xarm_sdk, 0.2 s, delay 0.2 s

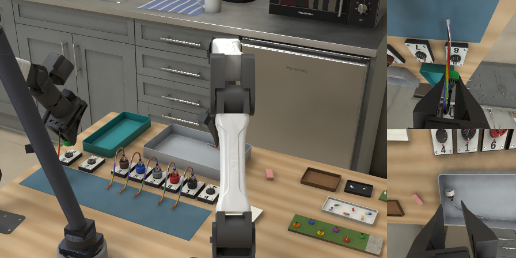R 440 -172 84, 3 -11 -99, -1 99 -11, 38. L 354 235 59, 55 -15 -82, 28 96 2, 24. Camera -740 -488 778, 83 28 -47, 33 -95 1
right.set_servo_cartesian([440.1, -172.0, 83.6, -173.7, 1.6, -179.4])
right.set_gripper_position(431)
left.set_servo_cartesian([354.1, 235.4, 59.3, 178.9, 34.6, 162.9])
left.set_gripper_position(270)

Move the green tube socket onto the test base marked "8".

right.set_servo_cartesian([440.0, -172.0, 83.6, -173.7, 1.6, -179.4])
left.set_servo_cartesian([354.1, 235.8, 54.6, 179.0, 34.4, 162.9])
left.set_gripper_position(157)
